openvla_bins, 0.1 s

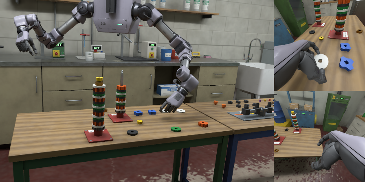R -603 -220 1469, 40 88 26, 0 29 -96, 40, tips 15 9 124, 24 84 126, 5 43 74, -11 40 66, -27 38 59. L 159 118 1452, -40 78 48, 54 -22 81, 32, tips 15 -14 111, 24 -79 112, 5 -43 67, -11 -40 59, -27 -37 54. Base. Camera 493, 6 -97 -24

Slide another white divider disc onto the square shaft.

128 128 128 128 128 128 105 128 128 128 128 128 128 128 128 128 128 128 128 128 128 128 117 116 120 127 128 129 45 128 128 128 128 128 128 128 128 127 128 128 128 128 127 127 128 128 128
